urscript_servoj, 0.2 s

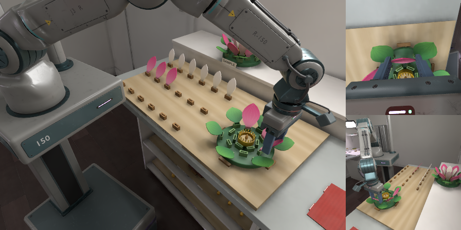R joints -26 61 6 65 -7 54 45, 637 314 92, 0 -1 -100, -22 -98 1, 53. Torso joints 572. Base. Camera 689 -186 549, -48 61 -63, 79 61 -2
servoj([-0.4464, 1.0729, 0.1073, 1.1315, -0.1278, 0.9428, 0.7922])
rq_move(133)
set_torso([0.572])
set_base([0.000, 0.000, 0.0000])

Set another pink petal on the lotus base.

rq_move(104)
